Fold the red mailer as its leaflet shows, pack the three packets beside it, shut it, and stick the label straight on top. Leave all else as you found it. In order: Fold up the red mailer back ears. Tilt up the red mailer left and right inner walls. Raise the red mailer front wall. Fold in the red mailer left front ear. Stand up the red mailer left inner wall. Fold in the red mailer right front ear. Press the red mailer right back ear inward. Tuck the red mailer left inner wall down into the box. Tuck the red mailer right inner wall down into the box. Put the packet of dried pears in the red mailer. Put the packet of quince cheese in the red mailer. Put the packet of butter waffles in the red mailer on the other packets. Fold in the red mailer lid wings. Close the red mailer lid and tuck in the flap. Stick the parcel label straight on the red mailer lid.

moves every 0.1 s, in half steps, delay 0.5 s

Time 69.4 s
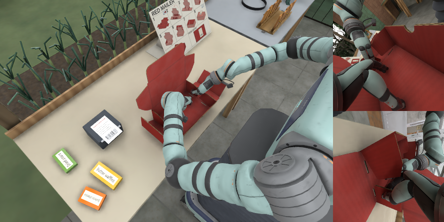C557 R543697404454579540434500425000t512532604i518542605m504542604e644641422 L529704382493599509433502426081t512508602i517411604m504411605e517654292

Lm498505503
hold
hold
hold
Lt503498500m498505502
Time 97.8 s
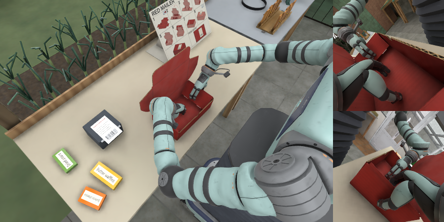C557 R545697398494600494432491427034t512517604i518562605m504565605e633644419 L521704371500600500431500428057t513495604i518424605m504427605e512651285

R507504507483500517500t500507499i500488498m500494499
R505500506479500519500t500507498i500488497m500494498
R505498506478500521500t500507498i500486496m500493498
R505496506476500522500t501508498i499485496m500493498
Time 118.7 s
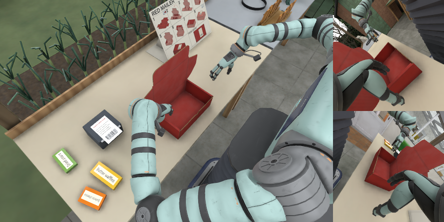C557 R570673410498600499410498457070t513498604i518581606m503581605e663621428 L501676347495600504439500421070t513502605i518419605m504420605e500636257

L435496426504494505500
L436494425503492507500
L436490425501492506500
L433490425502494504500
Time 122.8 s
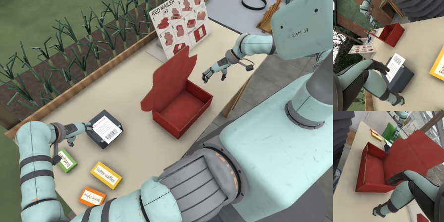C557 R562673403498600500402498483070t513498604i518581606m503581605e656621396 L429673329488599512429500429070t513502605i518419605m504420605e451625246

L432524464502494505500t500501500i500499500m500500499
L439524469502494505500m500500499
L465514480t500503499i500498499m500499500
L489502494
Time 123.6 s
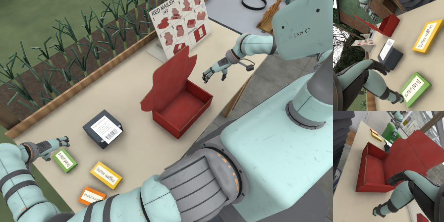C557 R562673403498600500402498483070t513498604i518581606m503581605e656621396 L406681317484597516433501426066t513500605i518422606m504421605e451628251

L496574500
L500570500
L502556501
L503540499499500502500
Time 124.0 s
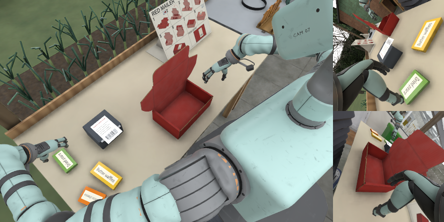C557 R562673403498600500402498483070t513498604i518581606m503581605e656621396 L405684317484597515433501426068t513501604i518420605m504420605e451629252

L503520499
hold
hold
Lt500497500i500504500m500503500
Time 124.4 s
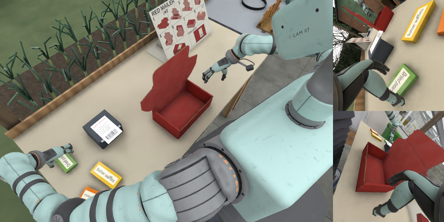C557 R562673403499600500402498483070t513498604i518581606m503581605e656621396 L404700317484597516433501426072t513503604i518418605m504419605e453636261

Lt500495500i500506500m500505500
Lt500495500i500506500m500505500
Lt500495500i500506500m500505500
Lt500495500i500506500m500505500
Lt500495500i500506500m500505500
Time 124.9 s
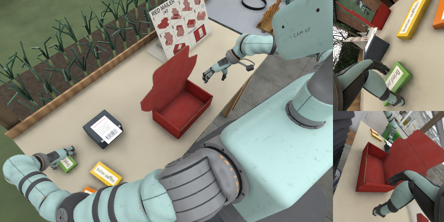C557 R562673403498600500402498483070t513498604i518581606m503581605e656621396 L404703317483597515433500426071t513503605i518419605m504419605e454637262

Lt500496500i500506500m500505500
Lt500496500i500505500m500505500
Lt500496500i500505500m500505500
Lt500501500i500499500m500505500
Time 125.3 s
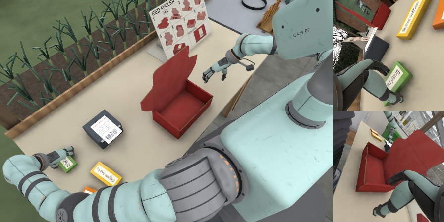C557 R562673403498600500402498483070t513498604i518581606m503581605e656621396 L404703317483597515433500426059t513497605i518426605m504425605e454637262

Lt500498500i500501500m499500500
Lt500492500i500504500m500501500
Lt500487499i500508499m500502499
Lt500486499i500508499m500504499
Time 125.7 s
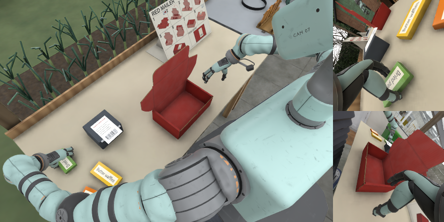C557 R562673403498600500402498483070t513498604i518581606m503581605e656621396 L404703317483597515433500426050t513493605i518432605m504431605e454637262

Li499509499m500505499
Lt501487499
hold
Li500509499
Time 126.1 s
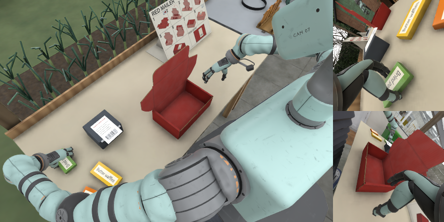C557 R562673403498600500402498483070t513498604i518581606m503581605e656621396 L404703317483597515433500426048t513493605i518432605m503432605e454637262

hold
R506496502 L501494498
R524496515 L501476498
R546494532 L502452501
R555492540 L503430499
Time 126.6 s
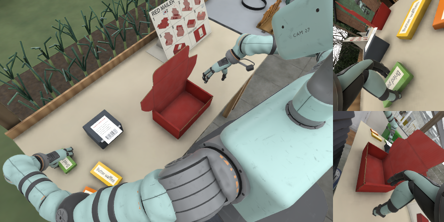C557 R562673403498600500402498483070t513498604i518581606m503581605e656621396 L404703317483597515433500426047t513492605i518433605m503432605e454637262

R554492538 L503416499
R534494523 L503408499
L508414501
L543442510e500472455
R501498498 L583470518
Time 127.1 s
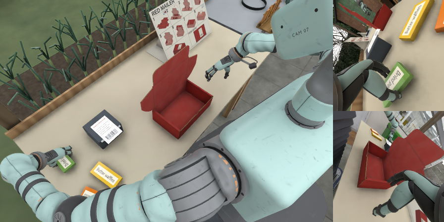C557 R568673408498600500402498483070t513498604i518581606m503581605e661616394 L404697317483597515433500426047t513492605i518433605m503432605e453634257

L604482520
L607484521
R503498499 L607488523
L604492524
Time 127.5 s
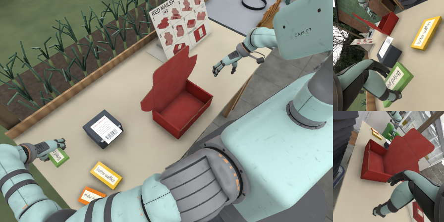C557 R574672412498600500402498483070t513498604i518581606m503581605e663614393 L406678318483597515433499426047t513492605i518433605m503432605e451626248

L604498524501500498500
L605500522
L605498522
L605498522
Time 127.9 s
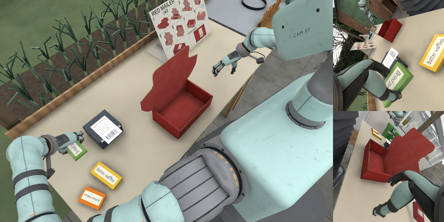C557 R574672412498600500402498483070t513498604i518581606m503581605e664614393 L431675323482597515433499426047t513492605i518433605m503432605e455625238

L605498522e508528514
L605496522e509538521
L604496524
L604498524
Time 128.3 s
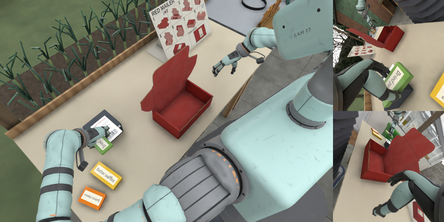C557 R574672412498600500402498483070t513498604i518581606m503581605e663614393 L451675328482597514433499425047t513492605i518433605m503432605e456626235

L604496524
L602496530501498498500e523562558
L592498545e529566577
L582498561e528558596
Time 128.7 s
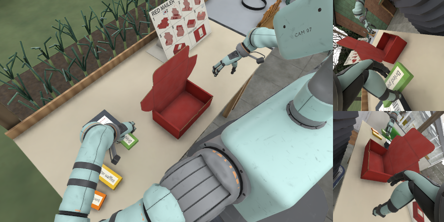C557 R574672412498600500402498483070t513498604i518581606m503581605e663614393 L477675334483597515433499425047t513492605i518433605m503432605e458633240

L574496571e529548605
L569496577e534538609
L566496580e539528607
L567496579e546520600
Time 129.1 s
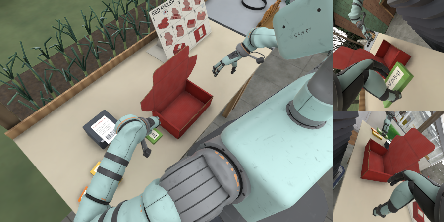C557 R574672412498600500402498483070t513498604i518581606m503581605e663614393 L497675340483597515434500425047t513492605i518433605m503432605e462646254

L567498579e549514596
L567498579
L565498578
L559504576
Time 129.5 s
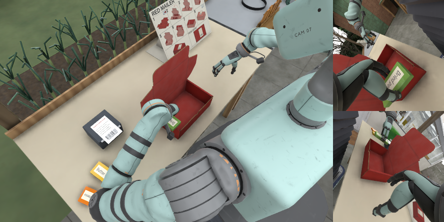C557 R574672412498600500402498483070t513498604i518581606m503581605e663614393 L513675357483597514434499425047t513492605i518433605m503432605e470655278

L537528561
L512552541e516498519
L497566520e495496502
L489574507e495504490
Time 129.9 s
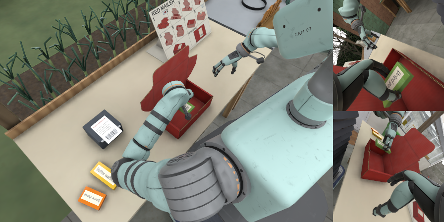C557 R574672412498600500402498483070t513498604i518581606m503581605e664614393 L528675375483597514434499425047t513492605i518433605m503432605e481656299

L489576500e506512483
L492570499e512514485
L496552499t500487499e510510491
L499534497
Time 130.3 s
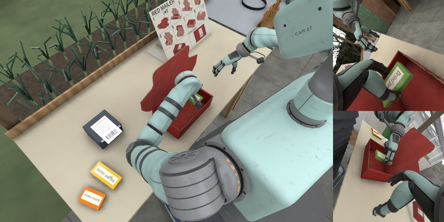C557 R574672413498600500402498483070t513498604i518581606m503581605e664614393 L536683388483597514434499425047t513492605i518433605m503432605e486655306

L499516497
L497502497
hold
hold
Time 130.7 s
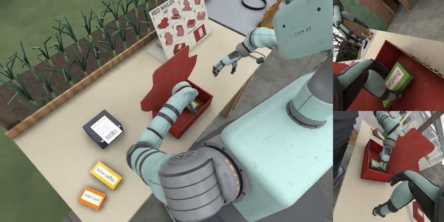C557 R574672412498600500402498483070t513498604i518581606m503581605e664614393 L534700389483597514434500425047t513492605i518433605m503432605e488657303

hold
hold
R497496497
hold
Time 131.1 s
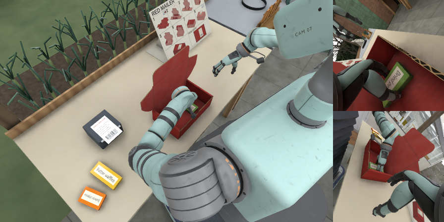C557 R574672412498600500402498483070t513498604i518581606m503581605e664614393 L534703389483597515434500425047t512492605i518433605m503432605e488658303

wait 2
L495498496t500493500i500504500m500502500
L493498495500498500500t500499500i500501500m500501500
L495496496t500501500i500499500m500499500
L498488495t500502500i500498500m500498500
L500464496t500502500i500498500m500497500
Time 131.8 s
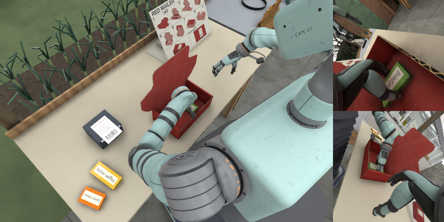C557 R574672412498600500402498483070t513498604i518581606m503581605e663614394 L534703389483597515434500425047t512492605i518433605m503432605e488658303

L501440496t500502500i500497500m500497500
L504432495t500505500i500492500m500493500
L504430495t500504500i500493500
L501430496t500502500
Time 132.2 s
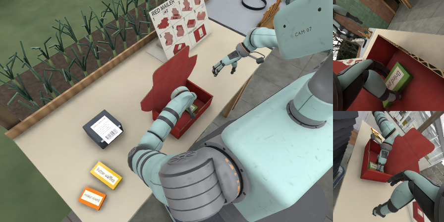C557 R574672412498600500402498483070t513498604i518581606m503581605e663614394 L533702388483597515435500424051t512494605i518431605m503431605e488658302

L497434490t500502500i500497500m500497500
L473452464500498500500t500505500i500495500m500495500
L447474437500494500500m500495500
R498496495 L435484424500492500500
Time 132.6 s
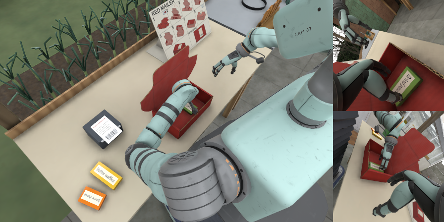C557 R574672412498600500402498483070t513498604i518581606m503581605e663614393 L534688388483597515435500424061t512498605i518424605m503425605e485655304

L433486421500494500500
L433490421500494500500
L433496421498492499500
L433498423497492501500e464486407
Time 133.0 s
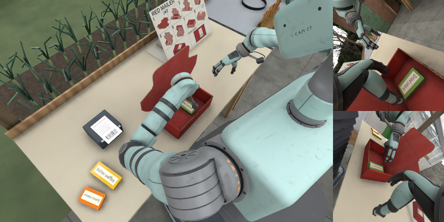C557 R574672413498600499402498483070t513498604i518581606m503581605e663614394 L528678381483597515436500423071t512502605i518419605m503420605e478654300

L433500423499492502500
L433500421500492500500
L433500421498494499500
L435500424498494499500
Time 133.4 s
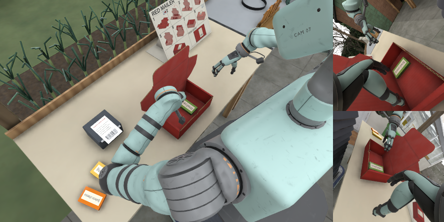C557 R574672412498600500402498483070t513498604i518581606m503581605e663614393 L512676362482597514441501419073t512503605i518419605m503418605e467652281

L435500424499492502500
L435498422499492502500e492436401
L435498422500494500500e497426405
L435498424500494500500e501416413
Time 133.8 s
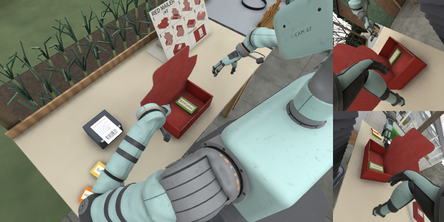C557 R574672412498600500402498483070t513498604i518581606m503581605e663614393 L499676347482597513445501417073t512503605i518419605m503418605e461645258

L435498424499492502500
L435500424499492502500
L435500424500492500500
L435498424500492500500
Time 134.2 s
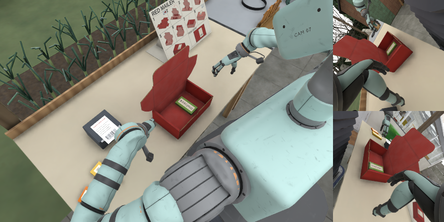C557 R574672412498600500402498483070t513498604i518581606m503581605e663614394 L484676330481597512449501414073t512503605i518419605m503418605e458630236

L437498423498494499500e504378489
L438502427497494501500e510408491
L437506429499492502500e534482461
L438510425499492502500e558540432
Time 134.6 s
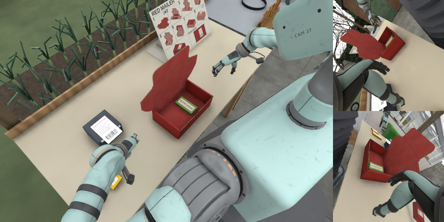C557 R574672412498600500402498483070t513498604i518581606m503581605e663614394 L468676311480597511455501411073t512503605i518419605m503418605e459607221

L441514424500494500500e560556437
L442520427500494500500e549548456
L447520435499494502500
L471512463499496502500
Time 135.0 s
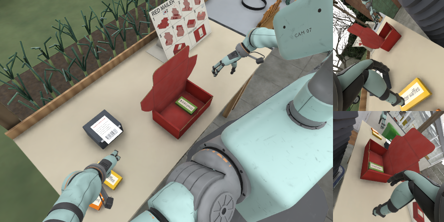C557 R574672412498600499402498483070t513498604i518581606m503581605e663614394 L455677297480598509459500409073t512503605i518419605m503418605e463590216

L493504489
hold
hold
L499532504t500502500i500498500m500498500
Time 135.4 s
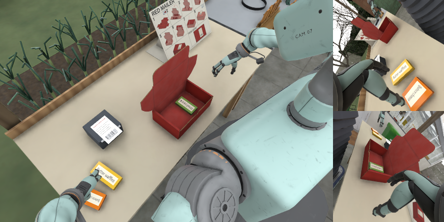C557 R574672412498600500401498483070t513498604i518581606m503581605e663614394 L442681282479597509464501407073t512503605i518419605m503418605e474601205

L495564507498498499500
L496572505
L500568500500498500500
L502556501
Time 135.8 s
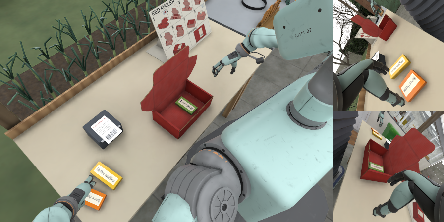C557 R574672412498600500402498483070t513498604i518581606m503581605e663614394 L441682280479597508464500407073t512503605i518419605m503418605e475602205

L504540500
L504520500
hold
hold
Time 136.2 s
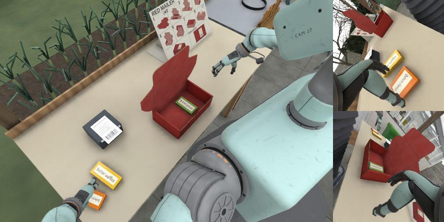C557 R573672412498600500402498483070t513498604i518581606m503581605e663614394 L440697281479598507465500406077t512505605i518417605m503416605e474614208

Lt500497500i500503500m500503500
Lt500495500i500505500m500505500
L501498498i500505500
Lt500496500i500505500m500505500
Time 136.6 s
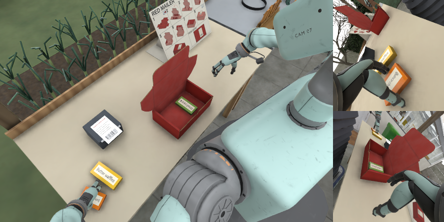C557 R574672412498600500402498483070t513498604i518581606m503581605e663614394 L440703281479597507465500406077t512505605i518417605m503416605e475620209

Lt500496500i500505500m500505500
Lt500496500i500505500m500505500
Lt500496500i500505500m500505500
Lt500496500i500505500m500505500
Lt500496500i500505500m500505500
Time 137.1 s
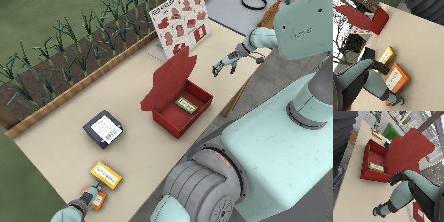C557 R574672412498600500402498483070t513498604i518581606m503581605e663614394 L440704281479597507465500406067t512501605i518422605m503421605e475620209

Lt500501500i499500500m500505500
Lt500497500i500501500m500501500
Lt500492500i500504500m500501500
Lt501486500i500508500m500502500
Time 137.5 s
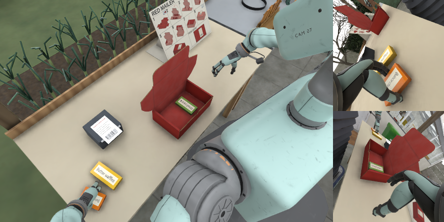C557 R574672412498600500402498483070t513498604i518581606m503581605e663614394 L440704281479597507465500406056t512496605i518428605m503428605e475620209

Lm500503499
Lt501487499i500509499m500505499
hold
hold
hold
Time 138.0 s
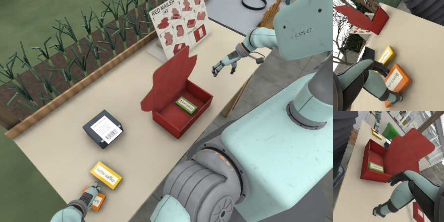C557 R574672412498600500402498483070t513498604i518581606m503581605e663614394 L440704281479597507465500406053t513495605i518430606m503429606e475620209

hold
L500474500e493478497
L500450500e488452491
L501432498
L503416499
L502410501
L507414505
L531440531500504500500e486444508
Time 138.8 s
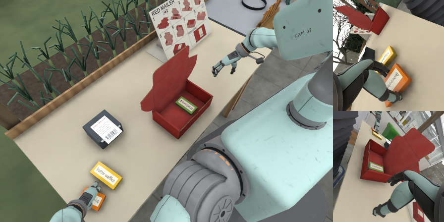C557 R573672412498600500402498483070t513498604i518581606m503581605e663614394 L440700281479597507466500406052t513495604i518430605m503430605e474615208

L558466562500508500500e462448533
L570480575500510500500e445440554
L570484575500510500500
L565490567501508498500e440442584
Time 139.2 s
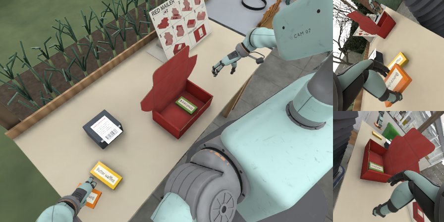C557 R574672412498600500402498483070t513498604i518581606m503581605e663614394 L440682282479597507466500406052t513495604i518430605m503430605e473600206

L556494555501506498500e467504541
L551494551503506499500
L560496561503508499500
L569498571501510498500
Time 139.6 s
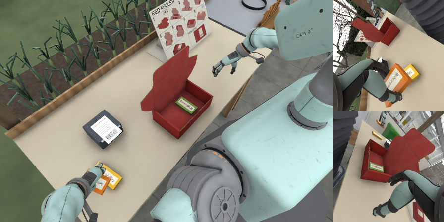C557 R574672412498600500401498483070t513498604i518581606m503581605e663614394 L452676295479597508460499408052t513495604i518430605m503430605e462585218

L571496578501510498500
L572494581501510498500
L573494579501510498500
L574496577500510500500
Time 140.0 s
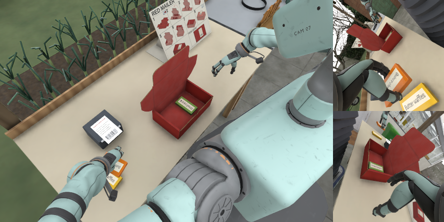C557 R574672412498600500402498483070t513498604i518581606m503581605e663614394 L465675308480598509455499410052t513495604i518430605m503430605e458598222

L572496574502510501500e506592596
L573496572502508501500
L573496572502508501500t499487500m501504500
L572494574502508501500
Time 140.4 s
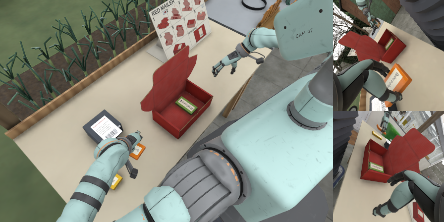C557 R573672412499600500401498483070t513498604i518581606m503581605e663614394 L481675326482598511449500414052t513495604i518430605m503430605e455624235

L572496574502508501500
L572498574500510500500e537538606
L572500574501510498500
L568504570503508499500t502487500i499508500m500505499
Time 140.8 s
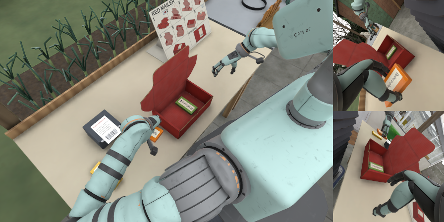C557 R574672412498600500402498483070t513498604i518581606m503581605e663614394 L497675343482598512443499418052t513495604i518430605m503430605e458642258

L542526554502506501500
L516552538
L499568519501502498500
L492574505
